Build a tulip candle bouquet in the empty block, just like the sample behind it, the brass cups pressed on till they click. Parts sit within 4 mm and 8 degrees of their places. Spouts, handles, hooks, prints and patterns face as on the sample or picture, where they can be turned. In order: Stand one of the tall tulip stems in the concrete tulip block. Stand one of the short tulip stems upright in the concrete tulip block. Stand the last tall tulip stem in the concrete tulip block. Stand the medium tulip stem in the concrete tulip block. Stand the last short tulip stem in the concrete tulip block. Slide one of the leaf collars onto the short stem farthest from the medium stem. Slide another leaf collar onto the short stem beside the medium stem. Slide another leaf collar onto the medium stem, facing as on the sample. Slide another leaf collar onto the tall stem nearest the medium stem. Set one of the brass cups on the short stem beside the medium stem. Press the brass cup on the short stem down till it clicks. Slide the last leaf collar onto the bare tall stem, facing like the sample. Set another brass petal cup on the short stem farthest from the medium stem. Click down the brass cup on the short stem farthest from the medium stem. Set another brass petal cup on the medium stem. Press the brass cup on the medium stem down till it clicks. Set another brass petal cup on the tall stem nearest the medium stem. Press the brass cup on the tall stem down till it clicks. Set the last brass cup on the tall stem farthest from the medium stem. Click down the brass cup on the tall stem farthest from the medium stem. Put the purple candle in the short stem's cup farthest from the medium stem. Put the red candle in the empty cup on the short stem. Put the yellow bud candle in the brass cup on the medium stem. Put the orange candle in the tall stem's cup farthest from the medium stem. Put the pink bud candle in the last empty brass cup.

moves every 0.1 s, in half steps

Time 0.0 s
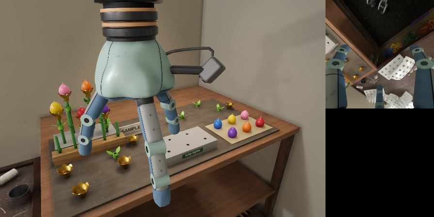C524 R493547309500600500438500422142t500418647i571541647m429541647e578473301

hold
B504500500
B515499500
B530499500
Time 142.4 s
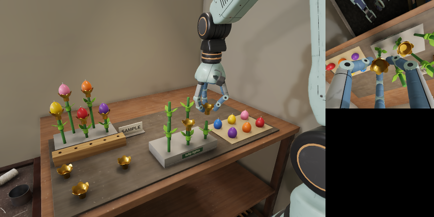C524 R538574407500600501409500541033t500476646i521512646m479512646e562468336

hold
R500514500
R500526500
R500528500
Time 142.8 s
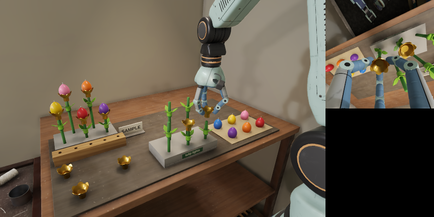C524 R538578407500600501409500541033t500476646i521512646m479512646e562469337

R500524500
R500516500
R500510500
R500508500
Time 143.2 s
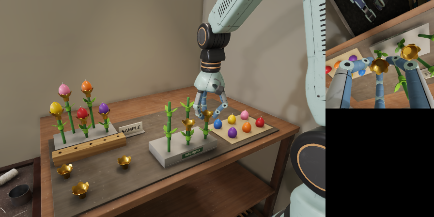C524 R538581407500600501409500541033t500476646i521512646m479512646e561469339

R500508500
hold
hold
hold
R500498500
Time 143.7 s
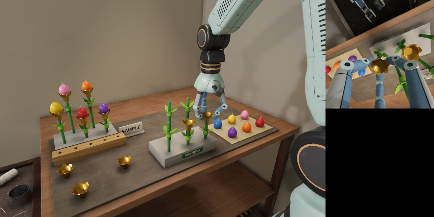C524 R538582407500600501409500541032t500476646i521512646m479512646e561469340

Rt500504498i493497497m506496497
R500498500t500501499i498499499m502499499
Rt500499500i501501500m499501500
Rt500499500
Rt500499500i501501500m499501500
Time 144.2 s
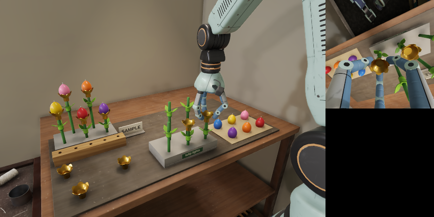C524 R538582407500600501409500541035t500475646i522512646m478513646e561469339

Rt500497500i502501500m498501500
Rt500493500i507504500m493504500
Rt500492501
hold
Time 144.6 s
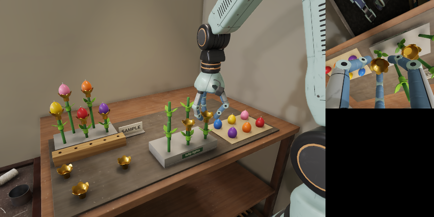C524 R538581407500600501409500541047t500468646i527515646m473516646e561469339

Rm498502501
R500498500
R500488500
R500476500498500501500
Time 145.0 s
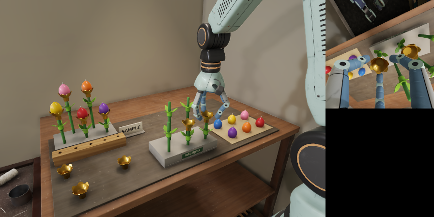C524 R538580407500600501409500541053t500466646i530517646m470517647e561469339

R500470500
R500472500
R500484500
hold
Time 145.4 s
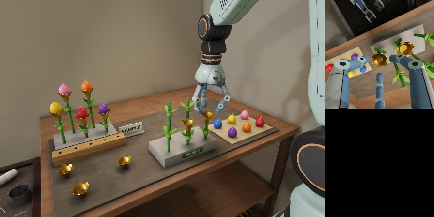C524 R538575407500600500409499541053t500466646i530517646m470518647e562469336

hold
R502498499505500509500t500506500i496498501m506496500
R504498498508500516500t500512500i490495501m511493500
R504500498506500511500t500512500i490495500
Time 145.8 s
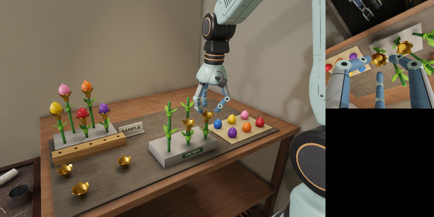C524 R538575407494600504409493541044t500471647i527515647m475515647e563468334

R502502499t500512500i489494500m511493500
Rt500512500i489493499m512493499
R500502500t500511500i489494500
R500502500t500505500i495497500m506497500
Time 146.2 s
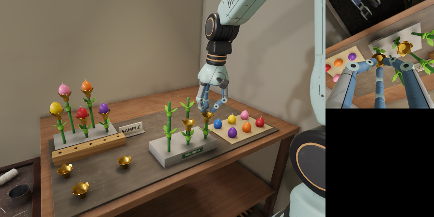C524 R538575407492600504409491541014t500486647i514508647m488507647e563468333

R500506500t500504500i495497500m503498500
R500516500t500504499i496497498m505498498
R500524500t500505500i496497500m505497500
R500524500t500505500i496497500
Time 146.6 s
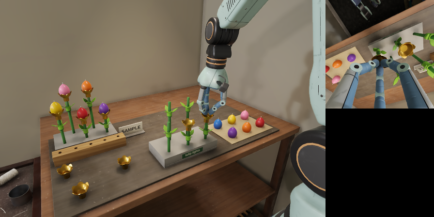C524 R538578407492600504409491541002t500491646i509505646m493505646e563468335

R500520500t500504501i497498501m503498501
R499520498t500504500i495498500m504498500
R499522498t500505498i494497497m506496497
R500526500t500510495i488493493m512492493
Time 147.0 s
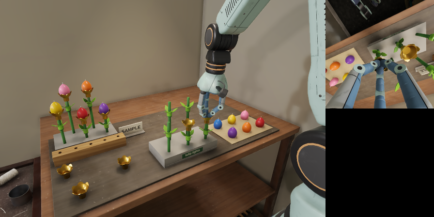C524 R538582407492600504409491541000t500493648i507504648m494504648e562469337

R500528500t500512493i485491490m515490490
R502534499498500501500t500515492i482489488m519488487
R500538500
R501534497
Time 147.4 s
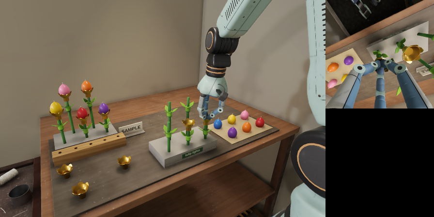C524 R538584408491599505409490541000t500495646i506504647m496505647e562469338

R501532497
R499518498i482489488
R499500498
R499480498
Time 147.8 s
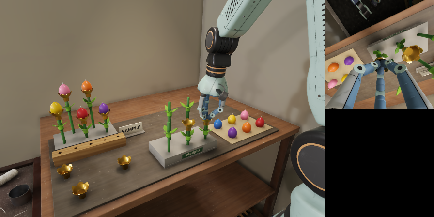C524 R538584407492600504409491541000t500495647i506504647m495505647e562469338

R500464500t500514492i482489488m518488488
R500460500t500513493i483490489m516489489
R500468500i484490489
R500482500t500512493i484491490
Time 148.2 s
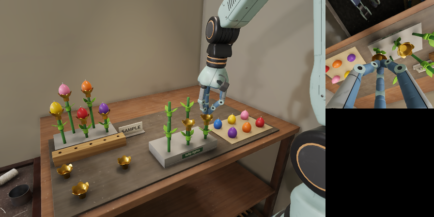C524 R538576407492600504409491541000t500494647i506504647m495504648e563468334

hold
hold
Rt500511494i486492491m513491491
Rt500504497i494496496m506496496
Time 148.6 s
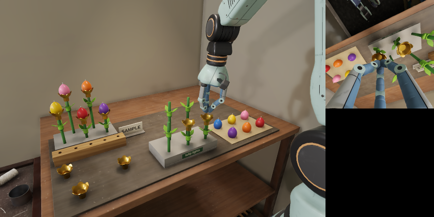C524 R538576407492600504409491541000t500494647i506504647m495504648e563468333

Rt500503498i495497497m505496497
Ri495496497
R498502501499498498500t500502498i497498497m503498497
R498504501499494498500t500490500i507504499m492504499
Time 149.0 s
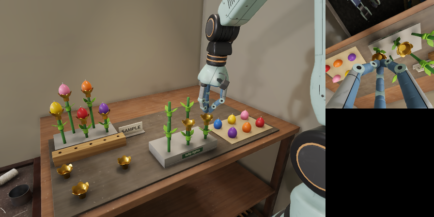C524 R538576407492600504409492540000t500493647i507504647m494504648e563468334

R499506503501492497500t500478500i519511500m481511500
R500506500500492496500t500475500i522512500m477513500
R500504500498490496500i517510500m482510500
R498504501498490496500
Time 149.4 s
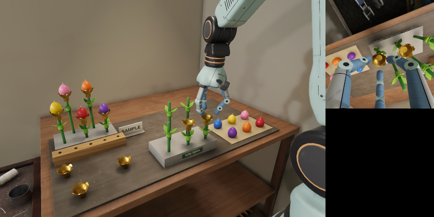C524 R538577407495600503406494534044t500469647i526514647m475515647e563468335

R498506501500492496500
R500506500500492496500i501501500
R500506500498492496500t500501500m500499500
R498506501498490496500i499500500
